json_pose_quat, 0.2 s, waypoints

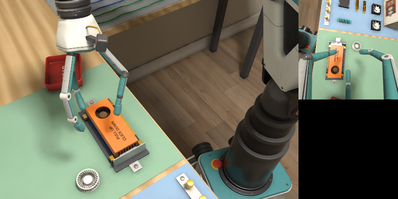R 494 3 128, 3 36 -93, 99 -11 -1, 81, tips 0 -47 200, 40 23 199, -40 23 200. Camera 488 399 630, -18 -61 -77, -96 27 0
{"arm": {"position": [0.494, 0.003, 0.128], "rotation": [0.128, -0.734, -0.654, -0.136], "gripper": 0.081, "thumb": [0.000, -0.047, 0.200], "index": [0.040, 0.023, 0.199], "middle": [-0.040, 0.023, 0.200]}}

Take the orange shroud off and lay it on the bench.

{"arm": {"position": [0.482, -0.034, 0.100], "rotation": [0.059, -0.762, -0.642, -0.061], "gripper": 0.084, "thumb": [0.000, -0.048, 0.200], "index": [0.042, 0.025, 0.199], "middle": [-0.042, 0.024, 0.200]}}
